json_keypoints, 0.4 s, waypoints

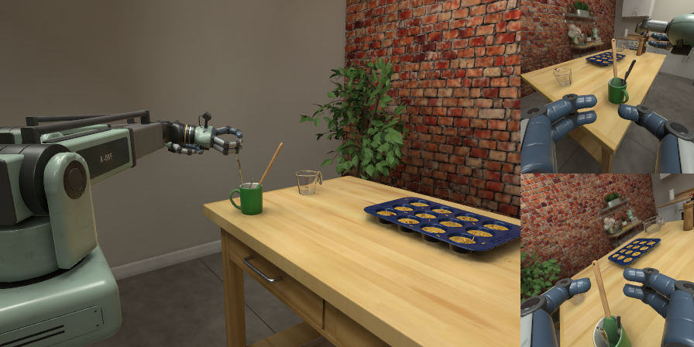R 628 208 263, 88 -46 -14, -48 -81 -34, 40, tips 0 -29 129, 12 28 131, -12 28 130. L 588 473 197, 55 -79 -28, -82 -57 -2, 26, tips 0 22 129, 12 -21 131, -12 -21 131. Camera 82 -785 421, 51 83 -23, 85 -53 -2
{"right": {"points": [522.5, 262.8, 280.4, 642.2, 232.4, 273.4, 613.8, 184.0, 253.0], "thumb": [0.0, -29.1, 129.2], "index": [11.5, 27.7, 130.6], "middle": [-11.5, 27.7, 130.4]}, "left": {"points": [522.0, 567.0, 230.9, 569.0, 459.6, 196.2, 606.7, 485.5, 197.3], "thumb": [0.0, 22.0, 129.3], "index": [11.5, -20.8, 130.9], "middle": [-11.5, -20.9, 131.0]}}

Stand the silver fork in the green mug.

{"right": {"points": [521.6, 255.6, 288.6, 641.3, 225.3, 282.0, 613.0, 176.9, 261.1], "thumb": [0.0, -29.3, 129.2], "index": [11.5, 28.3, 130.5], "middle": [-11.5, 28.2, 130.3]}, "left": {"points": [522.1, 567.0, 230.9, 568.9, 459.6, 196.2, 606.9, 485.7, 197.3], "thumb": [0.0, 22.3, 130.1], "index": [11.5, -21.0, 130.8], "middle": [-11.5, -21.0, 130.9]}}
